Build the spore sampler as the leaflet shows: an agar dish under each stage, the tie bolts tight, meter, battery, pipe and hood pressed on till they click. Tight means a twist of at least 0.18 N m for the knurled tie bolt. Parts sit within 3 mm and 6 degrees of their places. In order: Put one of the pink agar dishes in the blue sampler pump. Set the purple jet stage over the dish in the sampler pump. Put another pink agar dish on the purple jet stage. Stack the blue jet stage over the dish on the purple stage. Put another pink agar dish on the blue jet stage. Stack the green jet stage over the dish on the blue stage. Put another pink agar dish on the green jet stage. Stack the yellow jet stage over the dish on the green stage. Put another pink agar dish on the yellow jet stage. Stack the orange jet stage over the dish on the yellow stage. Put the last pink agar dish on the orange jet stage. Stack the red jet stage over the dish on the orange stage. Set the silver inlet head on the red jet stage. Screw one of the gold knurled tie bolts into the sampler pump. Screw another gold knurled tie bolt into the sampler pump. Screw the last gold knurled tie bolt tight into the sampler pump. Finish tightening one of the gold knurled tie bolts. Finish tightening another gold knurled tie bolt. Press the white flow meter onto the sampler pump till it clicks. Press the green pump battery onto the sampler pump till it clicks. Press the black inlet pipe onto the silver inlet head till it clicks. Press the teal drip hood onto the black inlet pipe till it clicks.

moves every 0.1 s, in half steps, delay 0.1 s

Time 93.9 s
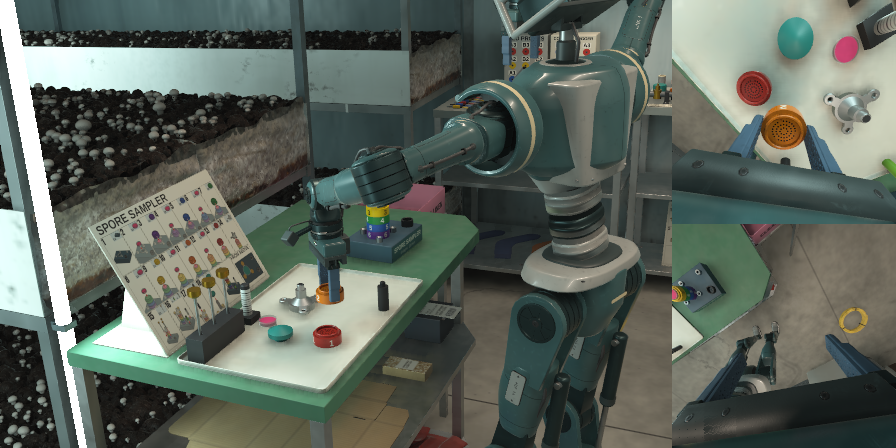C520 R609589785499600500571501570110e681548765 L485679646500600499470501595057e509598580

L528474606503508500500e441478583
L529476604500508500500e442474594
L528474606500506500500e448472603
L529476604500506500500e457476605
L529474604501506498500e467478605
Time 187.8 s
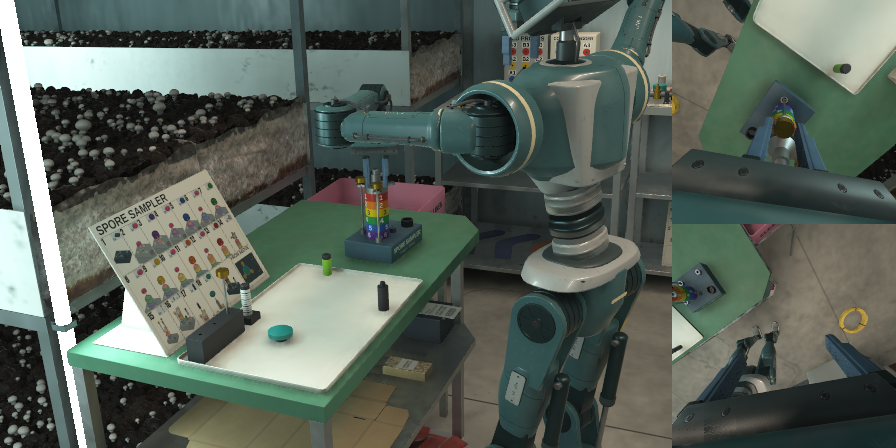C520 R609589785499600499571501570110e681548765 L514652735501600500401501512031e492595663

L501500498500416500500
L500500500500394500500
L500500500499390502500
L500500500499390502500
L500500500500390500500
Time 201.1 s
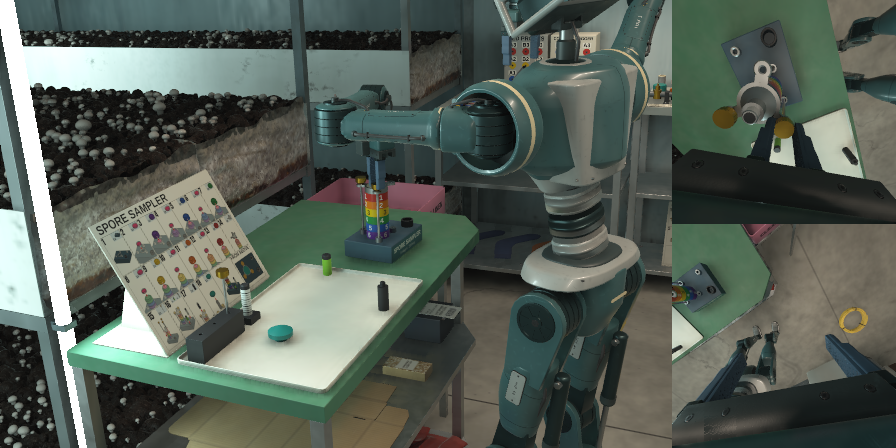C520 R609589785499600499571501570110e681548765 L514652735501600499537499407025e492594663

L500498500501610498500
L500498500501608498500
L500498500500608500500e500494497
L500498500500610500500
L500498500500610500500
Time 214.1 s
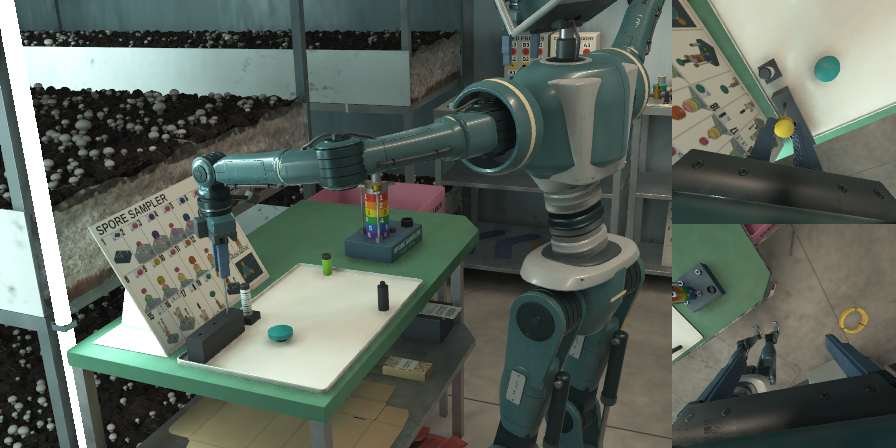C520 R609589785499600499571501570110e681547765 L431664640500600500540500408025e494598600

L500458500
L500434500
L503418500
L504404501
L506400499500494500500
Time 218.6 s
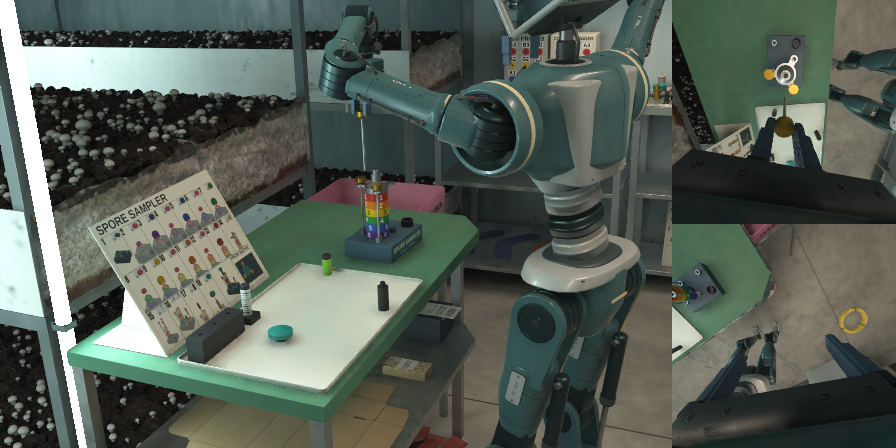C520 R609589785499600500571501570110e681548765 L509606737499600499572500430025e497570665

L564522558502524501500
L544532541503518500500
L525530524501510498500
L510520510500504500500
hold
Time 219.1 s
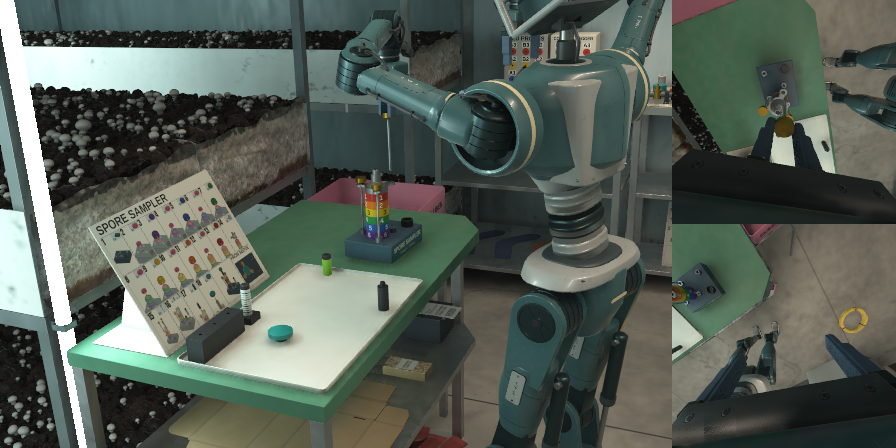C520 R609589785499600499571501570110e681548765 L523612750499600500557500418025e504571678

hold
hold
hold
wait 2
L498512506
L496524509
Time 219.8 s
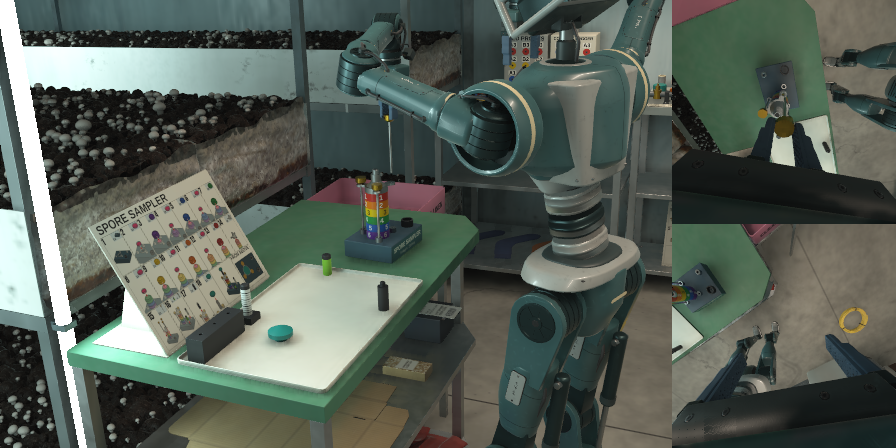C520 R609589785499600499571501570110e681548765 L524613750499600499557500418025e505572679

L496526509500500497500
L496518505
L500514500500500500500
L500512497
L498512499
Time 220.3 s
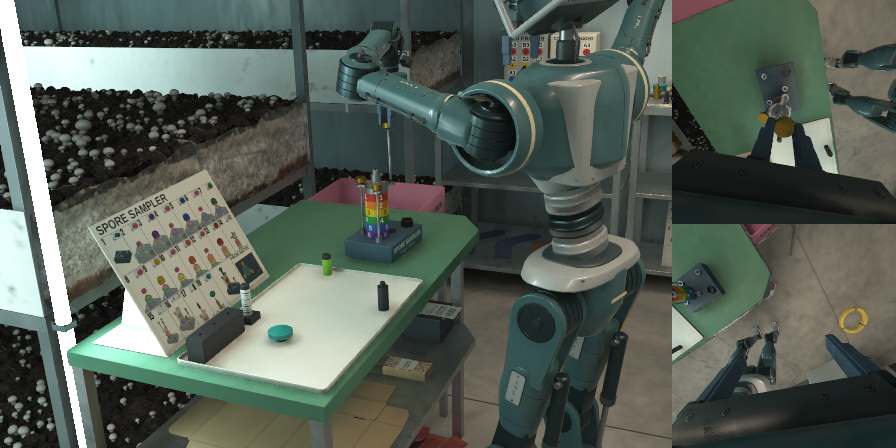C520 R609589785499600499571501570110e681548765 L523618752499600499557500418025e504575680

L498512499
L500512500
L500512500
hold
hold
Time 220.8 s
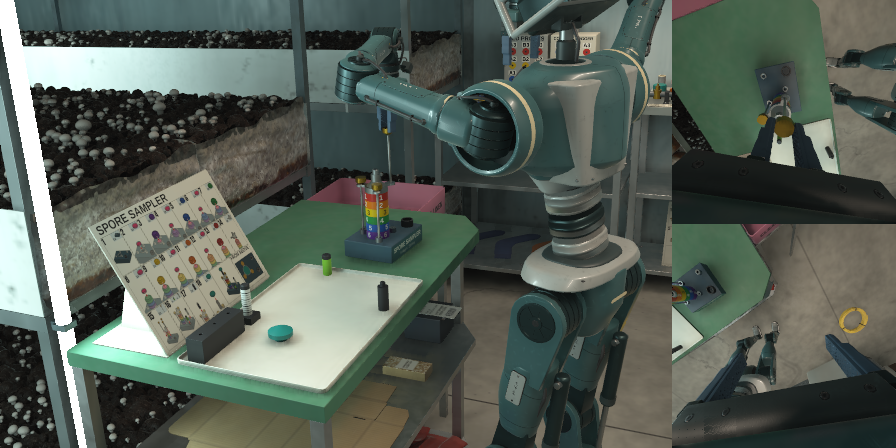C520 R609589785499600499571501570110e681548765 L523622751499600499557500418025e504576679

hold
L500516500
L502534501
L502546501
L502548501
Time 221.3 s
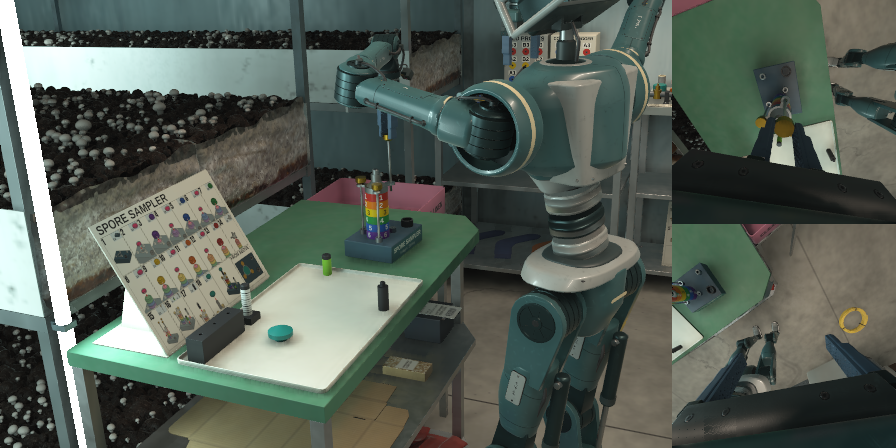C520 R609589785499600499571501570110e681548765 L523627752499600499557500418025e503578679

L502550501
L500550500
L500550500
L500550500
L500546500
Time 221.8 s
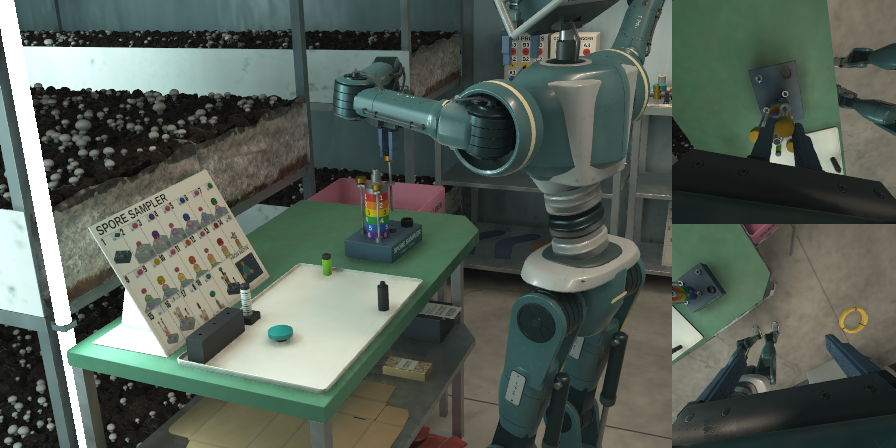C520 R609589785499600499571501570110e681548765 L523639752499600499557500418025e502585679

L499540502
L499524502
hold
hold
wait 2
L497506500
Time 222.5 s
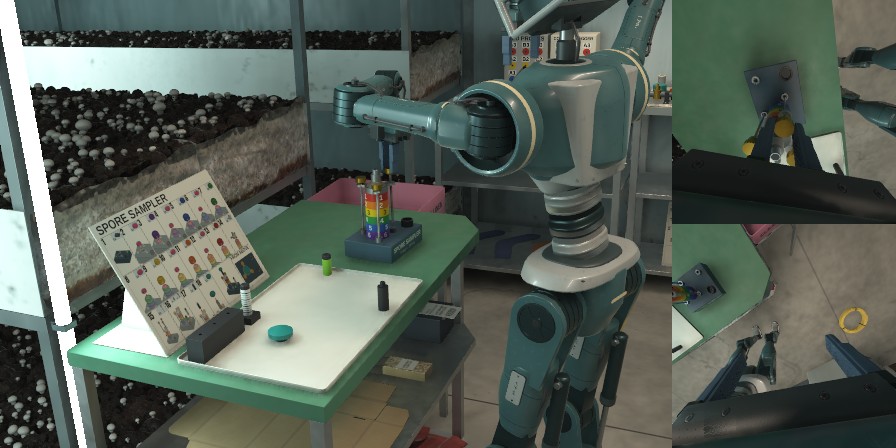C520 R609589785499600499571501570110e681548765 L523647752500600499557499418025e501589680

L497514500
L497516500
L497512500500504503500
L497510500500510503500
L497510500500516503500
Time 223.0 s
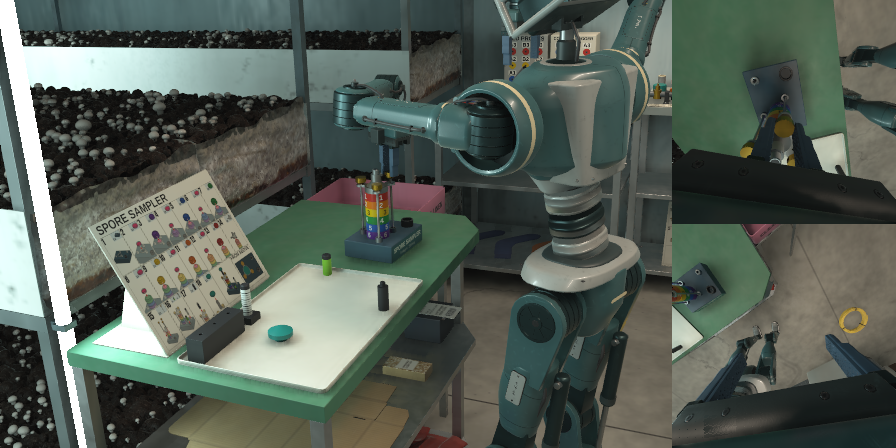C520 R609589785499600499571501570110e681548765 L523650751499600499555500417025e501590680

L499510502499520502500
L499510502499522502500
L498506503502518501500
L498506503502514501500
hold
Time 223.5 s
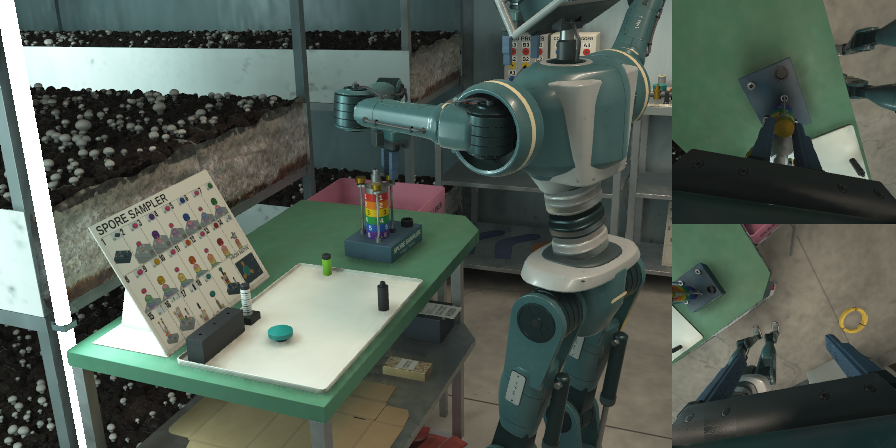C520 R609589785499600500571501570110e681548765 L523651751498600499541500409025e501591680

hold
L497502500500500503510
L497500500500500503507
L502500501501500498500
L504502501502500494500
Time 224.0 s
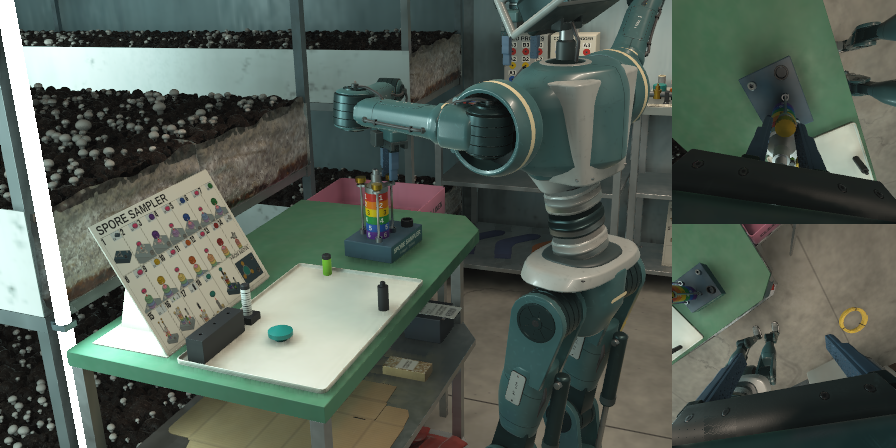C520 R609589785499600499571501570110e681548765 L523652751497600499539500408032e501591680

hold
hold
hold
L502500501500500500497
hold
L500500500
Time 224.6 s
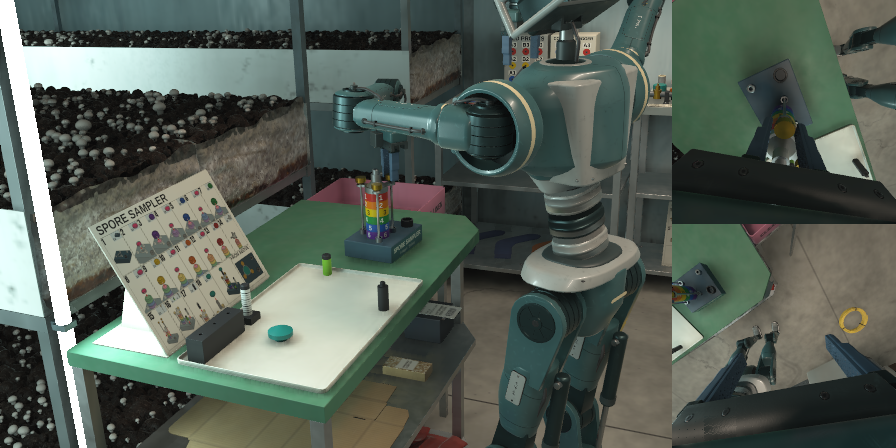C520 R609589785499600499571501570110e681548765 L524652752500600500539500408030e501592680

L500500500500500500497
hold
L499500502500500500497
hold
hold
L499500502500520500500
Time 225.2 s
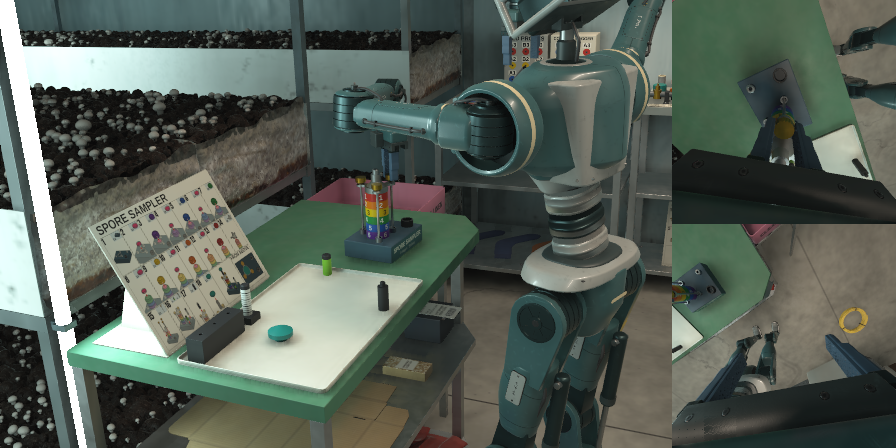C520 R609589785499600500571501570110e681548765 L524652751500600500539500408025e501592680

L499500502500558500500
L499500502500586500500
L499500502500596500500
L499500502500598500500
L499500502500598500500
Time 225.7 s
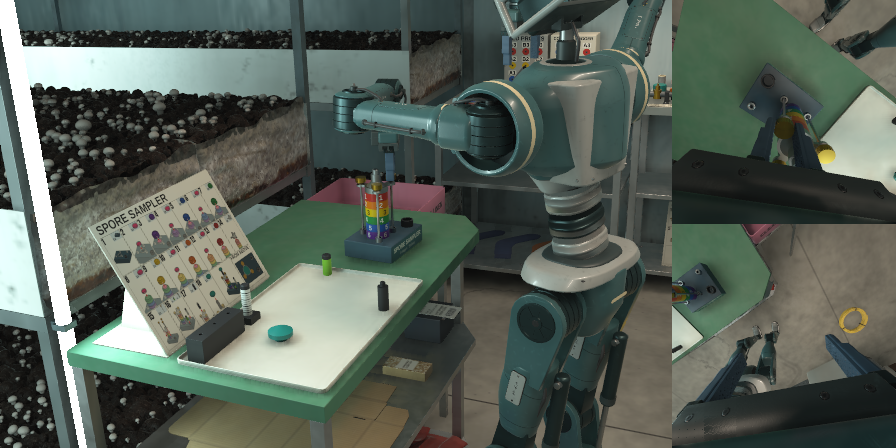C520 R609589785499600499571501570110e681548765 L524652751500600500479500402025e501592680

L499500502500598500500
L499500502502598501500
L499500502502598501500
L499500502500596500500
L500500500499596502500
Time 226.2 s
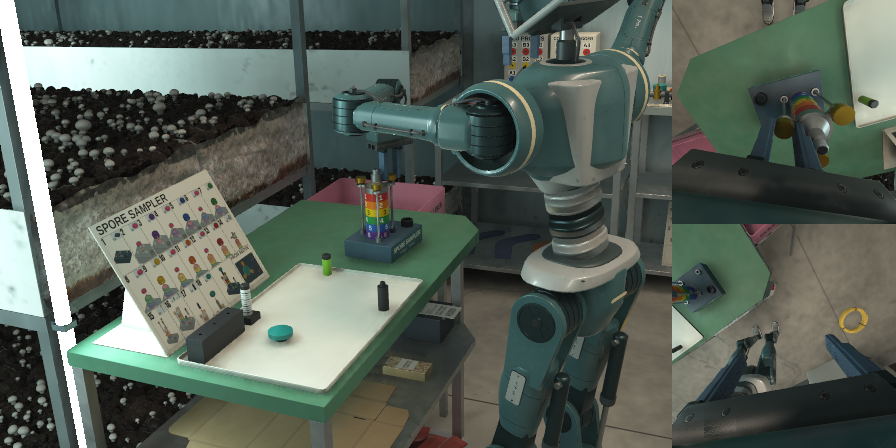C520 R609589785499600499571501570110e681548765 L524652752500600500411500454025e501593679

L500500500499596502500
L500500500500576500506
L499500502500540500500
hold
L500500500
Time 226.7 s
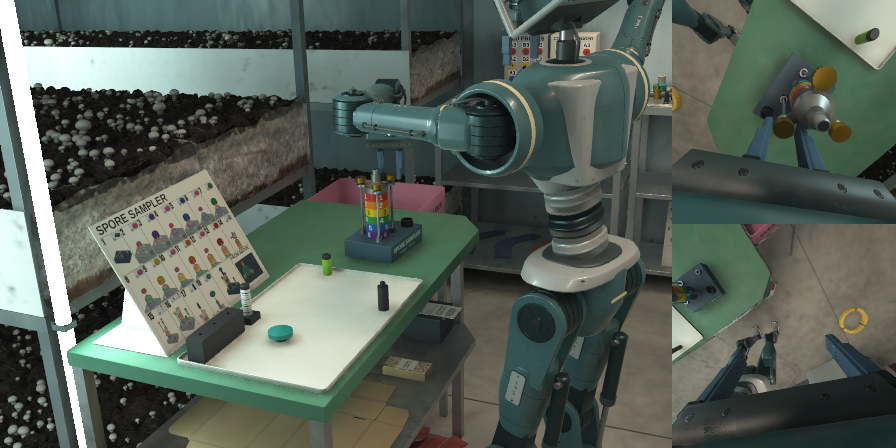C520 R609589785499600499571501570110e681548765 L524652752500600500401500514031e501594680

L500500500500474500500
L500498500500432500500e500490497
L500500500500402500500
L500500500500392500500
L500500500500390500500
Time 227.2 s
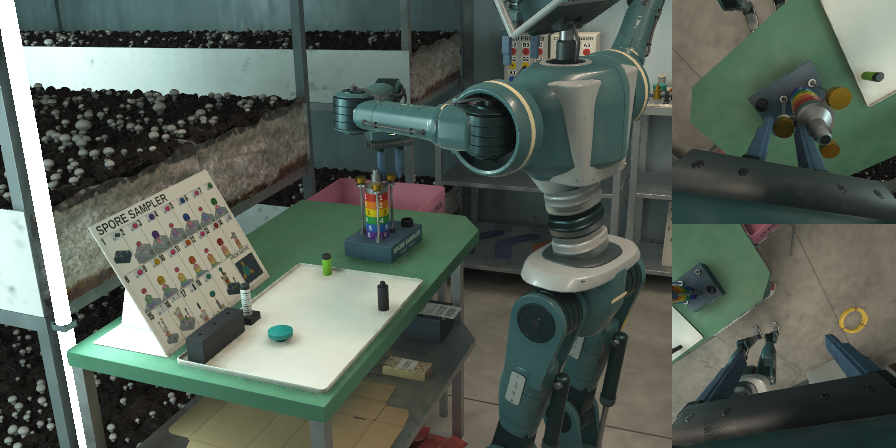C520 R609589785499600499571501570110e681548765 L524652752500600500407500463031e501592680

L500500500500390500500
L501500498501390498500
L500500500501390498500
L500500500500390500500
L500500500500390500500
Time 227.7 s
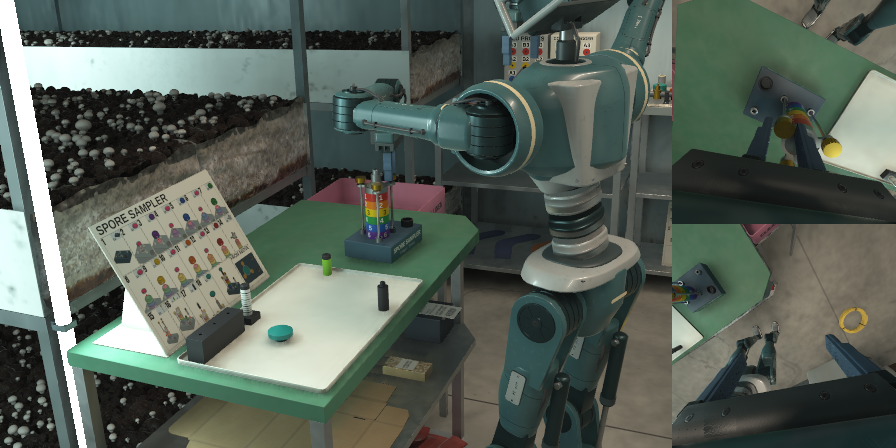C520 R609589785499600499571501570110e681548765 L524652752500600500471500404031e501592680

L500500500500390500500
L500500500500390500500
L500500500500390500500e502490501
L500500500500388500500
L500500500500390500500
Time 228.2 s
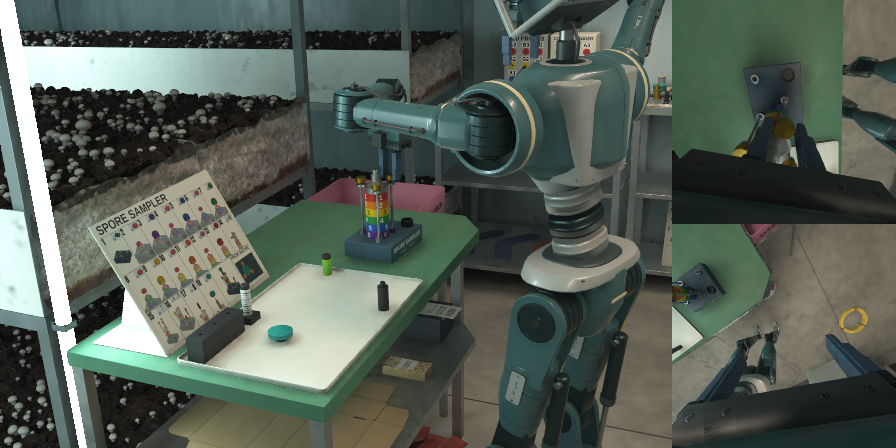C520 R609589785499600499571501570110e681548765 L524652752500600500572500431031e501591680

L500500500503390500500
L500500500502390501500
L500500500500390500500
L500500500500390500500
L500500500500390500500
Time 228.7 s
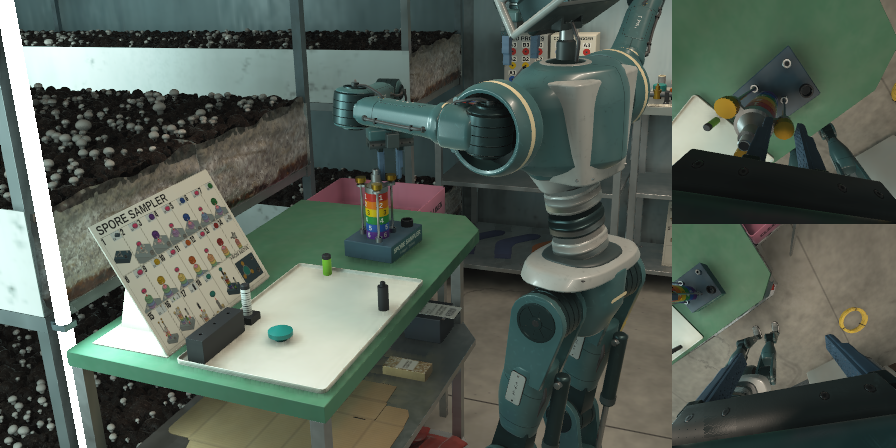C520 R609589785499600499571501570110e681548765 L524652752500600500597500524031e501590680

L500500500501390498500
L500500500501390498500e500490497
L500500500500390500500
L500498500500390500500
L500500500500390500500
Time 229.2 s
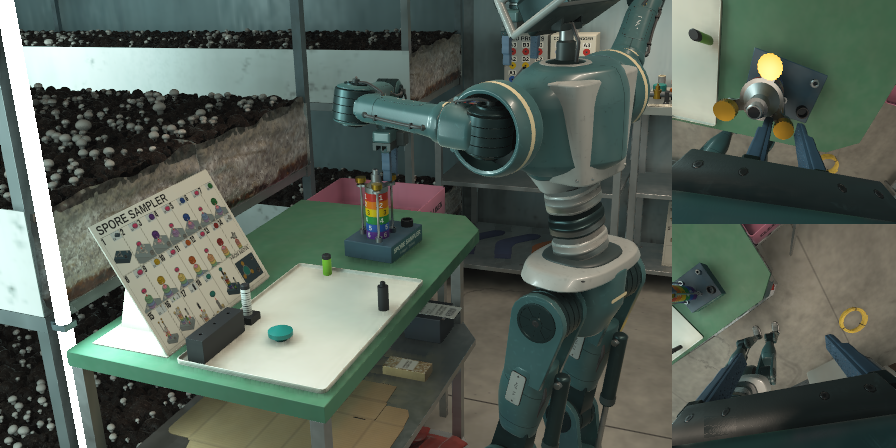C520 R609589785499600499571501570110e681548765 L524652752500600500532500595031e501588680

L500500500500388500500
L500500500500414500500
L500500500500456500500
hold
hold
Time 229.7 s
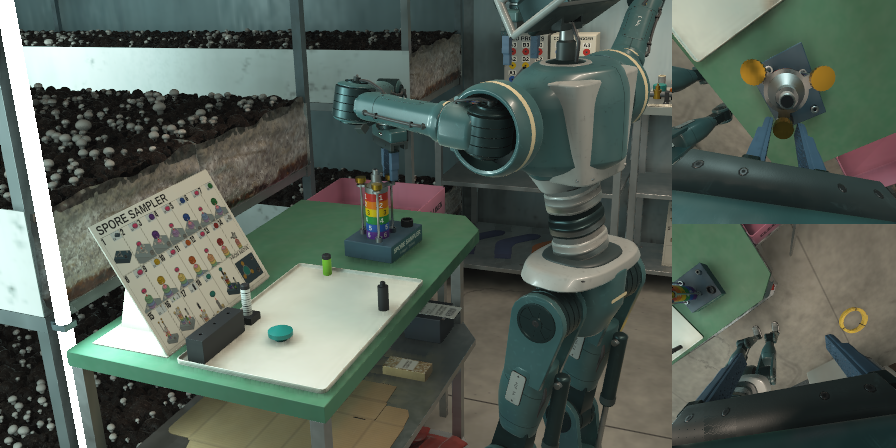C520 R609589785499600499571501570110e681548765 L524652752500600500463500593031e502587680

L500500500500502500497
hold
L500500500500500500497
hold
L499500502501500498497
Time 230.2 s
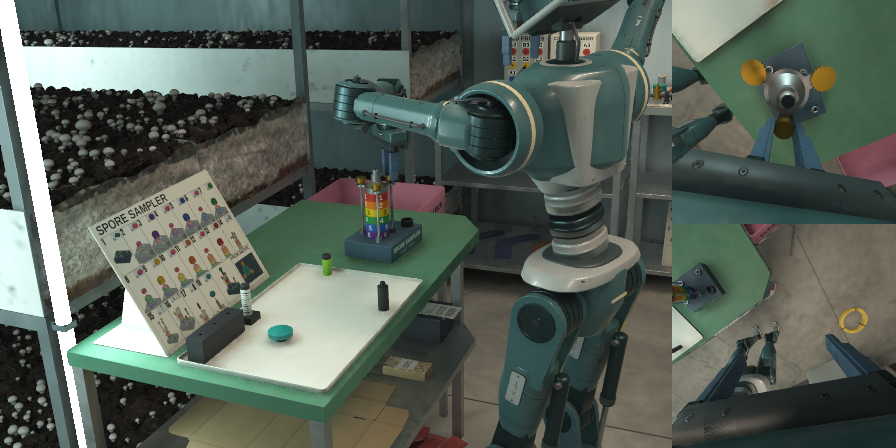C520 R609589785499600500571501570110e681548765 L524652751500600500464500593026e502587680

hold
L499500502500508500500
L499500502500544500500
L499500502500584500500
L499500502500606500500
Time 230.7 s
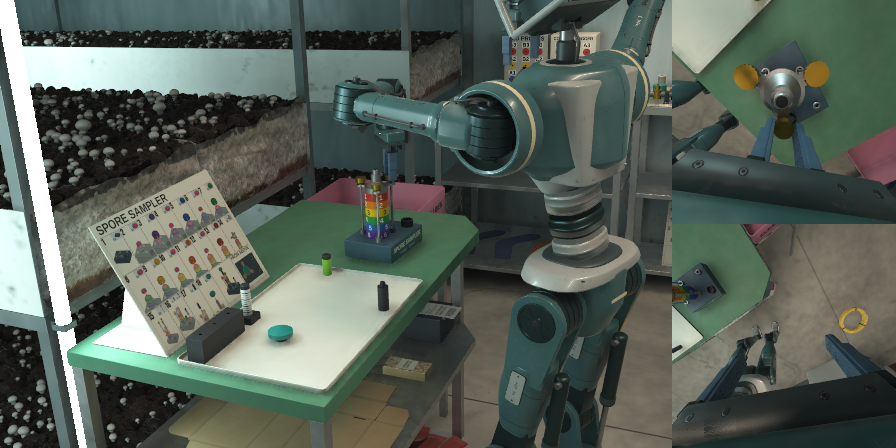C520 R609589785499600499571501570110e681548765 L524652751500600500484500599025e501588680

L500500500500610500500
L500500500500610500500
L500500500500610500500
L500500500500612500500
L500500500500610500500
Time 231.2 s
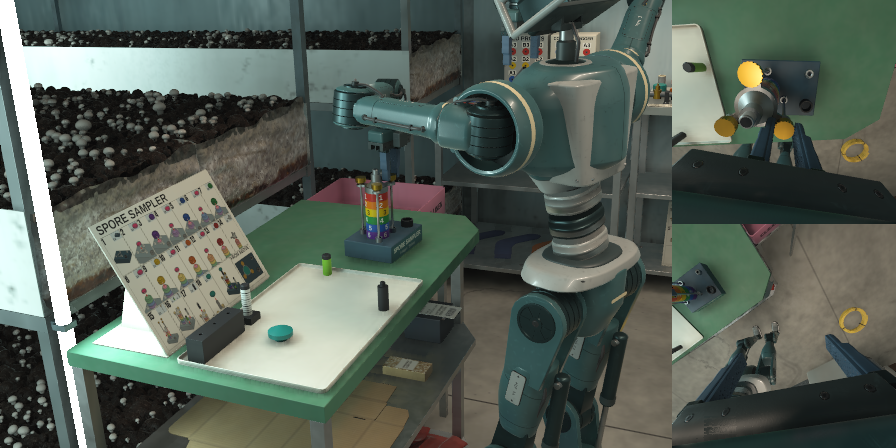C520 R609589785499600499571501570110e681548765 L524652752500600500574500567025e501590680

L500500500502610501500
L500500500502610501500
L500500500499610502500e502496501
L500500500499612502500
L500500500499612502500
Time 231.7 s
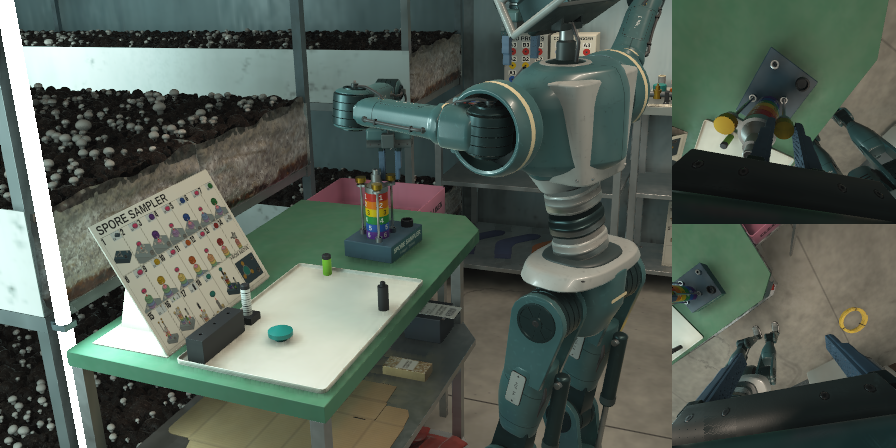C520 R609589785499600499571501570110e681548765 L524652752500600500596500473025e501591680

L498500499500610500500
L497500500500610500500
L497500500500608500500
L497500500500608500500
L497500500500610500500
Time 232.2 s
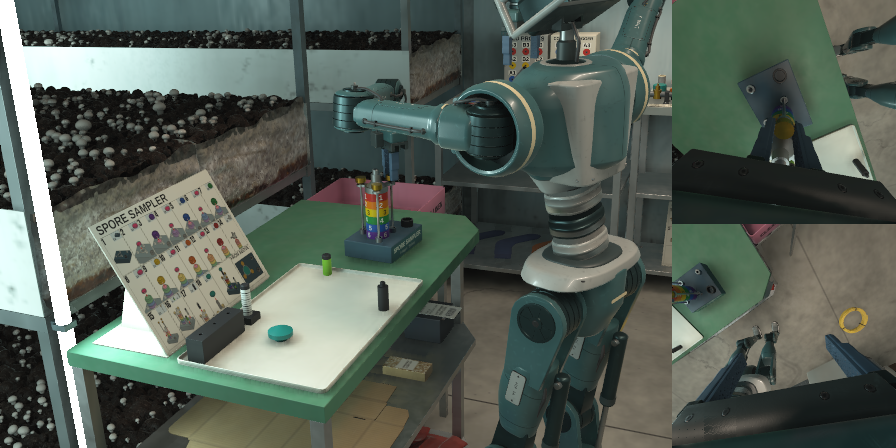C520 R609589785499600499571501570110e681548765 L524652751500600500529500404025e501592680

L497500500500610503500
L497500500500610503500
L499498502500610500500
L499498502500610500500
L499498502500610500500
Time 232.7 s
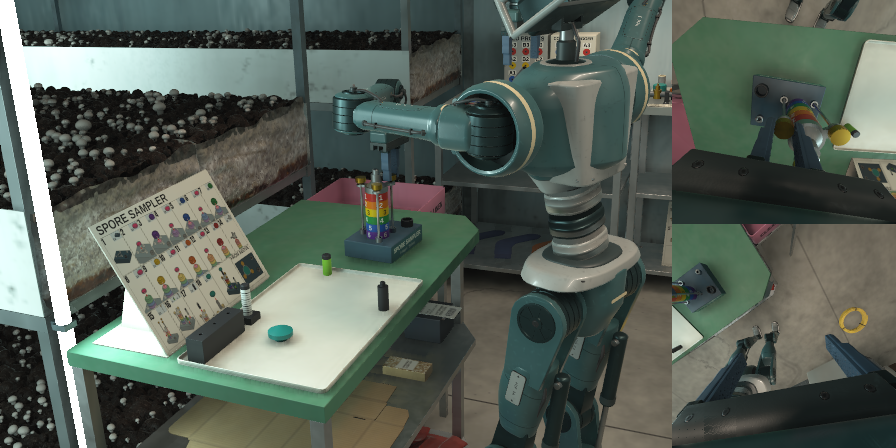C520 R609589785499600499571501570110e681548765 L524652751500600500435500424025e501593679

L499498502500610500500
L499498502499610502500
L499498502502604501506
L499498502502566501500
L499498502500526500500
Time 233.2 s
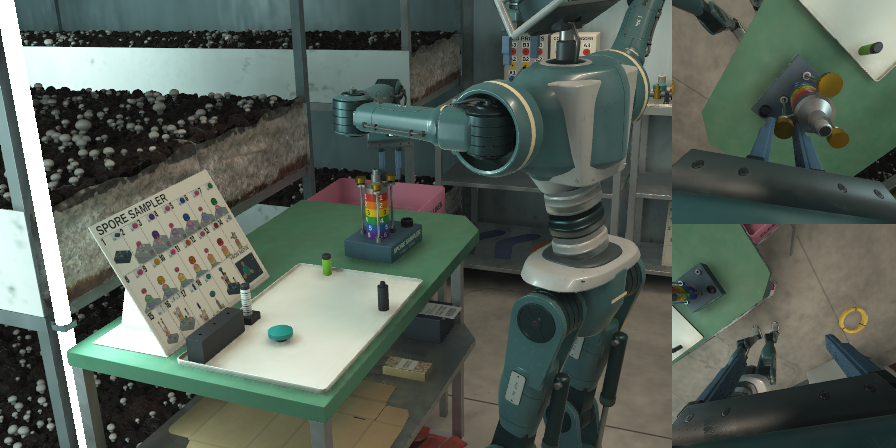C520 R609589785499600499571501570110e681548765 L524652752500600500400500508030e501593679

hold
L500500500500492500500
L500502500500454500500
L500500500500414500500e500492497
L500500500500394500500
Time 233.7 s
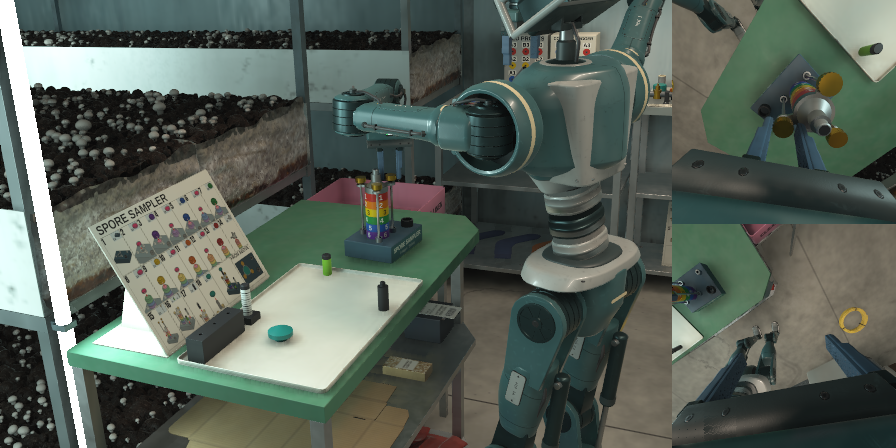C520 R609589785499600499571501570110e681548765 L523652752500600500400500500031e501593680

L500500500500392500500
L500500500500390500500
L500500500500390500500
L500500500500390500500
L500500500501390498500
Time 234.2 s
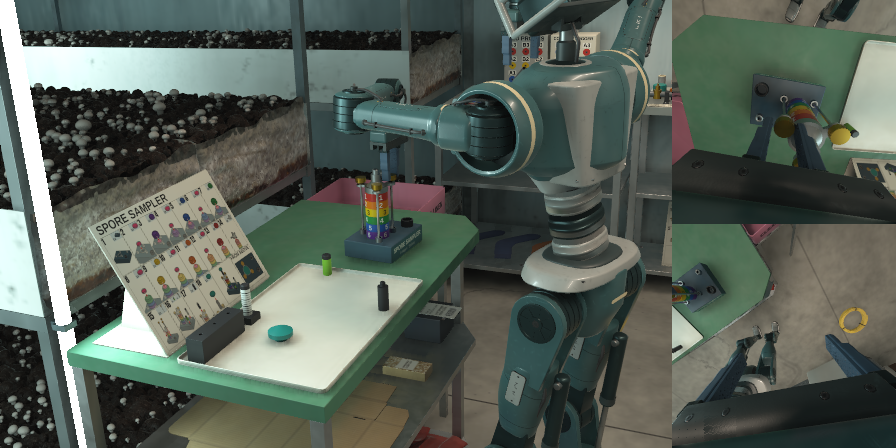C520 R609589785499600499571501570110e681548765 L523652752500600500453500412031e501592680

L500500500501390498500
L501500498500390500500
L500500500500390500500
L500500500500390500500e500490497
L500500500500390500500
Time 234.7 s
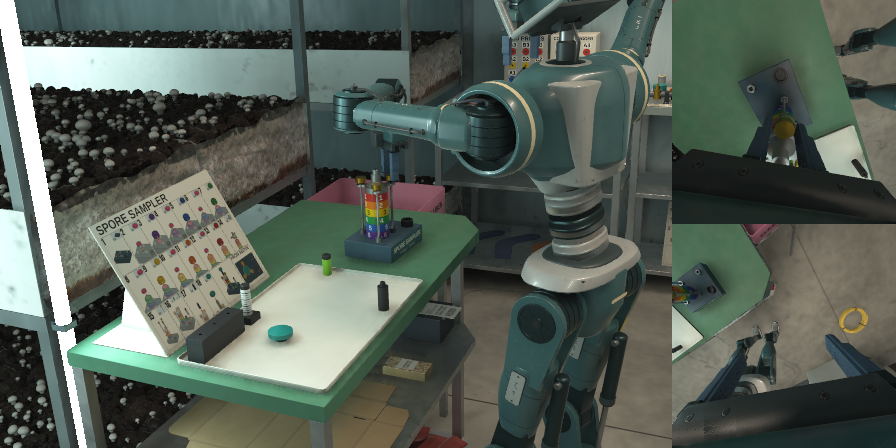C520 R609589785499600499571501570110e681548765 L524652752500600500549500413031e501592680

L500500500500390500500
L500500500500390500500
L500500500500390500500
L500500500500392500500
L500500500502390501500
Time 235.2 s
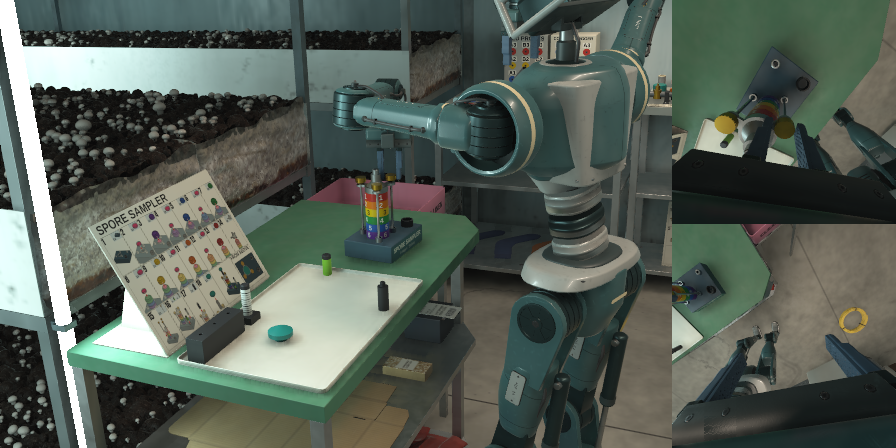C520 R609589785499600499571501570110e681548765 L524652752500600500600500494031e501590680

L500500500502390501500
L500500500500390500500
L500500500501390498500
L500500500501390498500
L500500500500390500500e501488498
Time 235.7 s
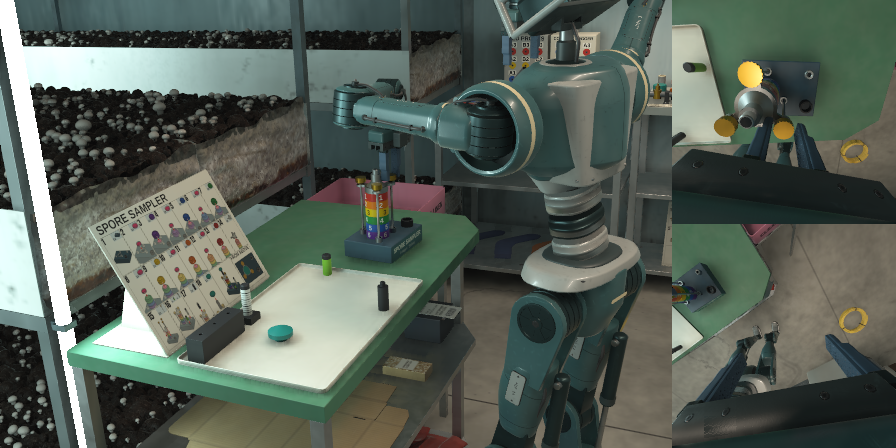C520 R609589785499600499571501570110e681548765 L524652752500600500559500581031e501590680

L500500500500390500500
L502498501500390500500
L500500500500398500500
L500500500500434500500
hold
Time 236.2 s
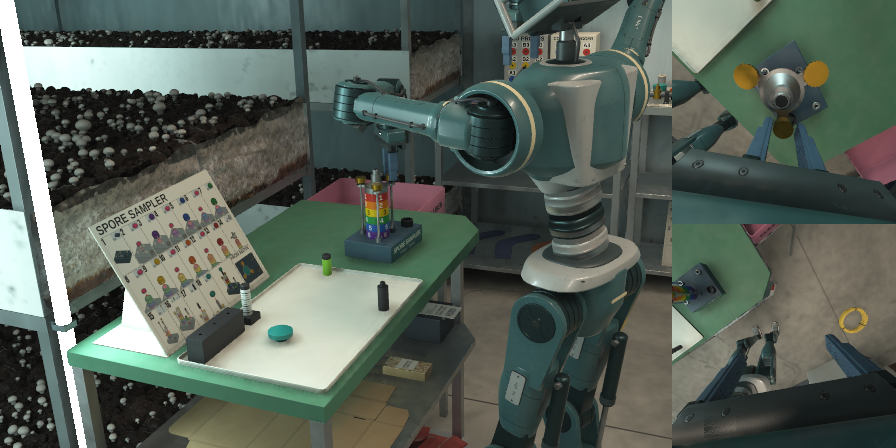C520 R609589785499600499571501570110e681548765 L523652752499600500469500595031e501587680

hold
hold
L500500500500500500497
hold
L500500500500500500497
hold
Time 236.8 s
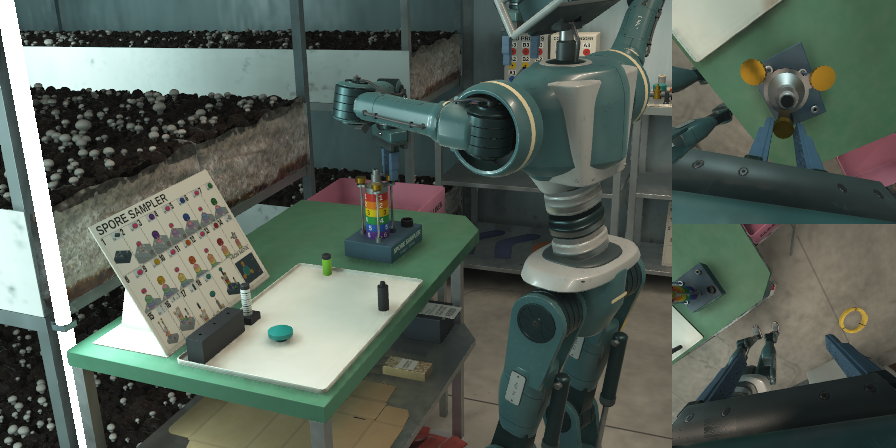C520 R609589785499600499571501570110e681548765 L524652752499600500464500593028e502587680

L499500502500500500497
hold
L499500502500524500500
L499500502500566500500
L499500502500598500500
L499500502500610500500
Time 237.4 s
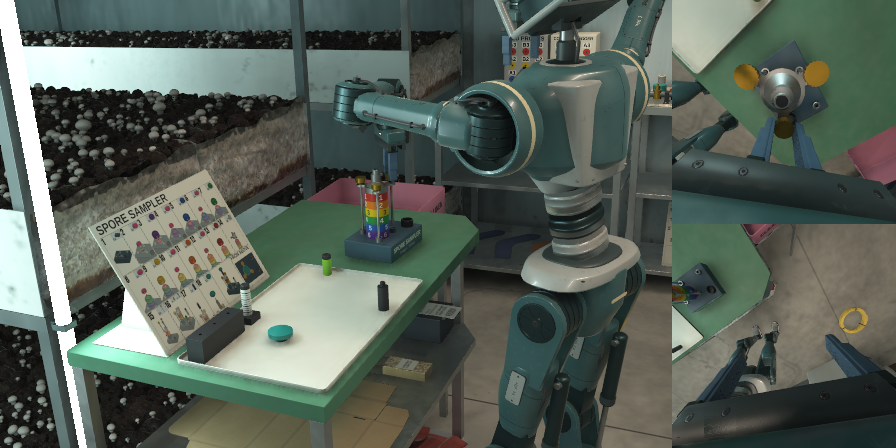C520 R609589785499600499571501570110e681548765 L524652751500600500484500599025e501588680

L499500502500612500500
L499500502500612500500
L499500502500610500500
L499500502499610502500
L499500502499610502500
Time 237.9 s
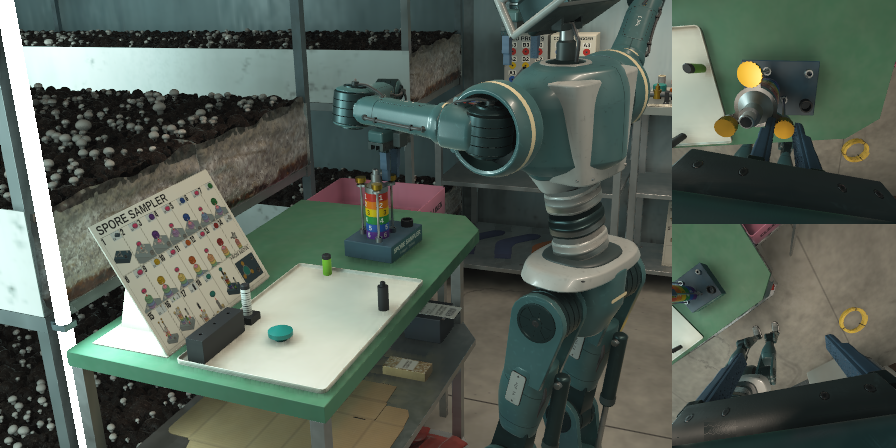C520 R609589785499600499571501570110e681548765 L524652751500600500575500567025e501590680

L499500502500610500500
L499500502500610500500
L499500502500610500500
L499500502500610500500
L499500502500610500500e500496497
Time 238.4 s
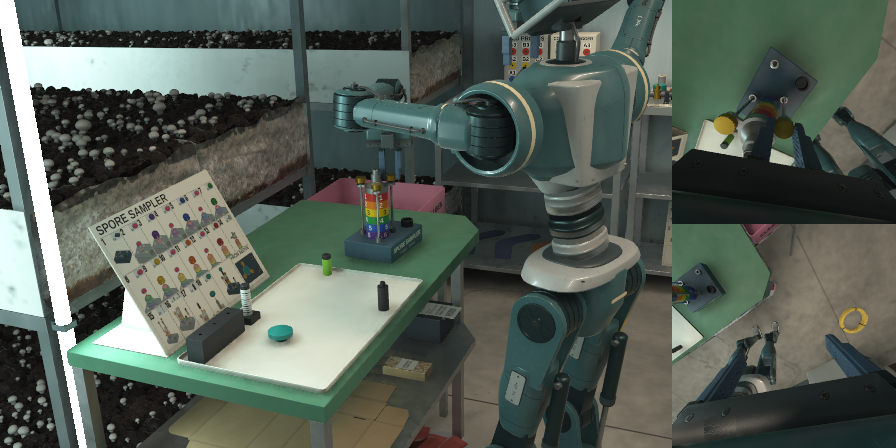C520 R609589785499600499571501570110e681548765 L524652751500600500596500473025e501591680

L499500502500610500500
L499500502500610500500
L499500502502608501500
L499500502502610501500
L499500502500610500500
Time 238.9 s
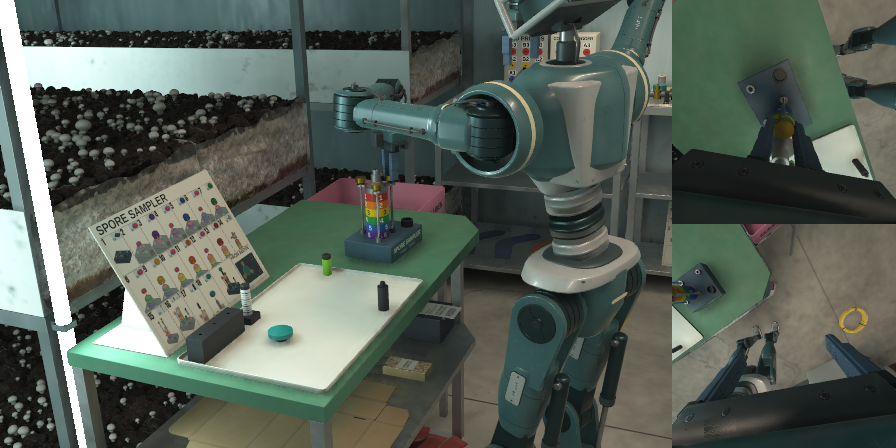C520 R609589785499600499571501570110e681548765 L524652751500600500530500404025e501591680

L499500502500610500500
L499500502499610502500
L499500502499610502500
L499500502500610500500
L499500502500610500500
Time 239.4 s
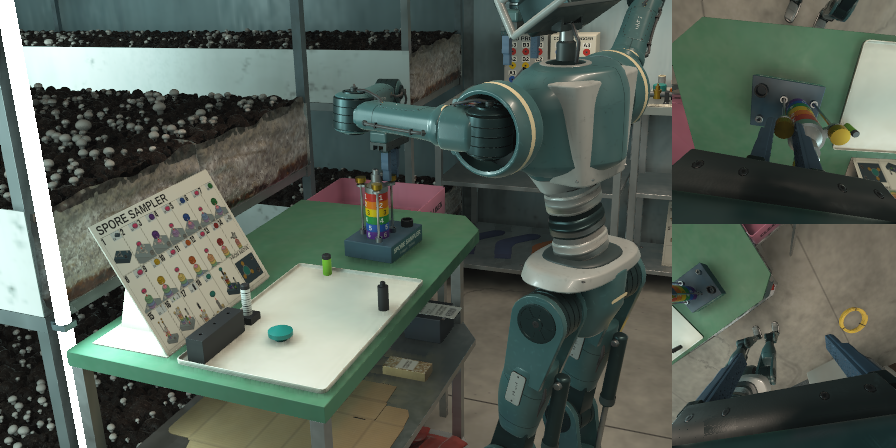C520 R609589785499600500571501570110e681548765 L524652751500600500435500424025e501593680

L499498502500610500500
L499498502500610500500
L499498502502586501506
L499498502502544501500
L500500500500512500500
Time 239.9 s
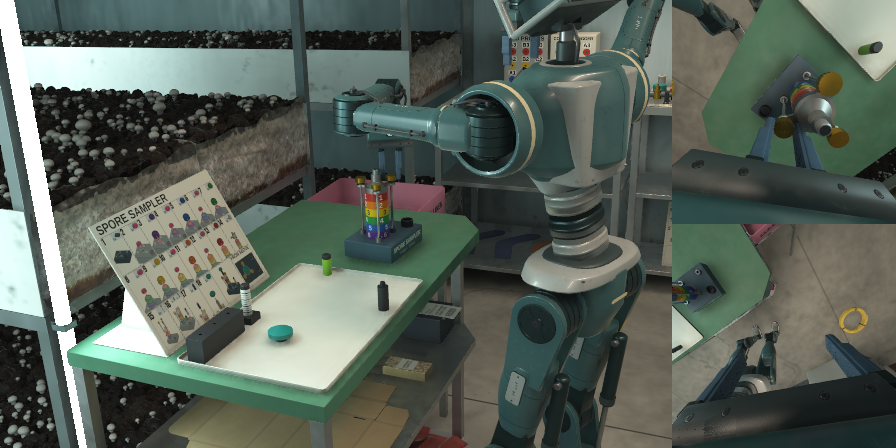C520 R609589785499600499571501570110e681548765 L524652752500600500400500507031e501593680

hold
L500502500500476500500
L500500500500432500500e500492497
L501500498500402500500
L500500500500392500500
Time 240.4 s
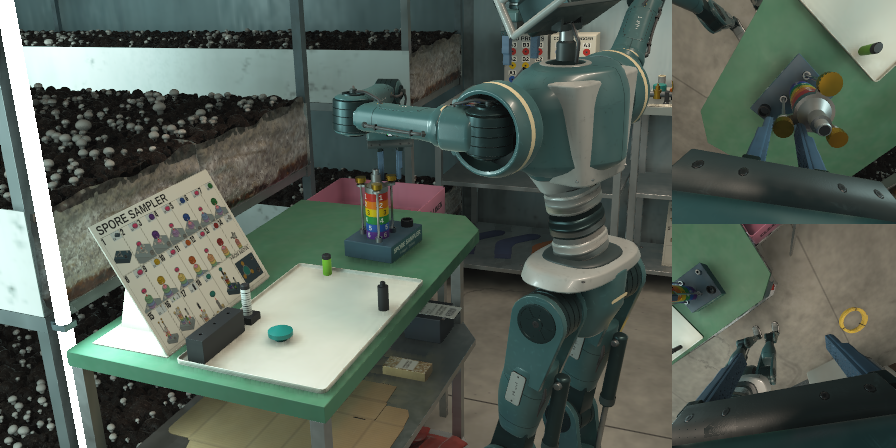C520 R609589785499600499571501570110e681548765 L524652752500600500400500491031e501593680

L500500500501390498500
L500500500501390498500
L500500500500390500500
L500500500500390500500
L500500500500390500500
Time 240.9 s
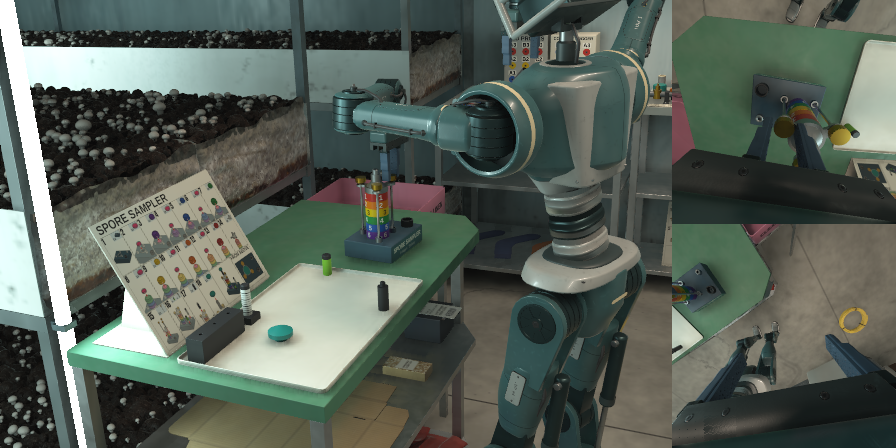C520 R609589785499600499571501570110e681548765 L524652752500600500453500412031e501592680

L500500500501390498500
L500500500500390500500
L500500500500390500500
L500500500500390500500e500490497
L500500500501390498500
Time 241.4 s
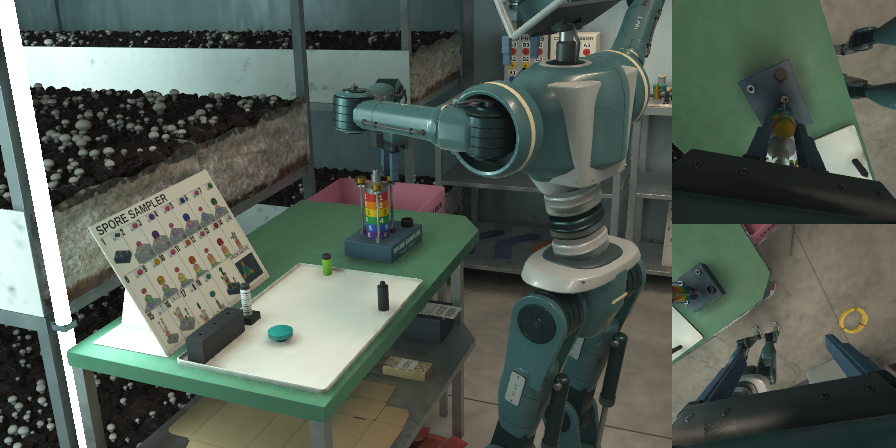C520 R609589785499600499571501570110e681548765 L524652752500600500548500412031e501592680

L500500500500390500500
L500500500500390500500
L500498500500392500500
L500500500500392500500
L500500500500390500500
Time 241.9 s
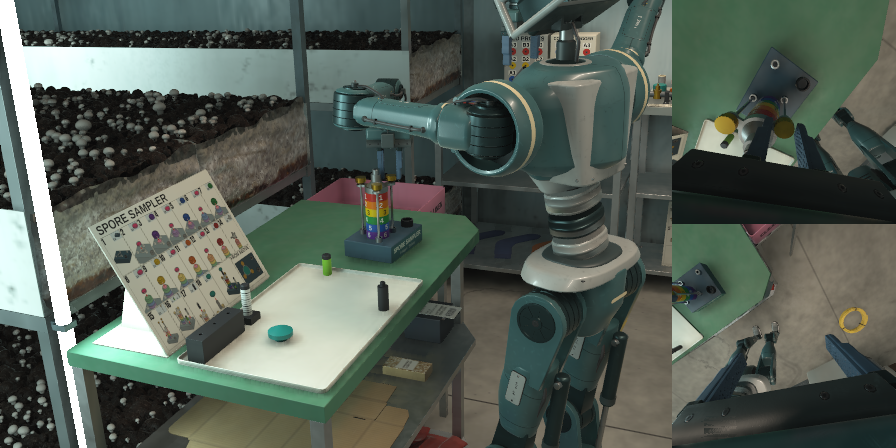C520 R609589785499600499571501570110e681548765 L524652752500600500600500493031e501590680

L500500500502390501500
L500500500502390501500
L500500500500390500500
L500500500501390498500e502488501
L500500500501390498500
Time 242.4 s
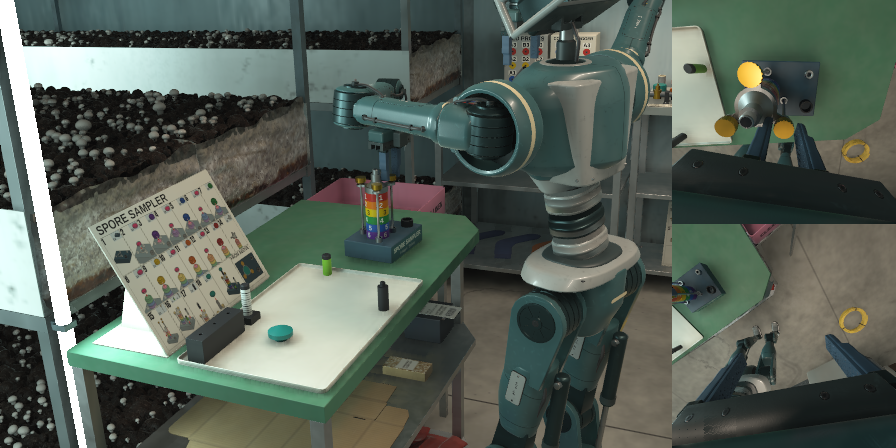C520 R609589785499600499571501570110e681548765 L524652752500600500560500580031e501590680

L500500500500392500500
L500500500500390500500
L500500500500414500500
L500500500500456500500
hold
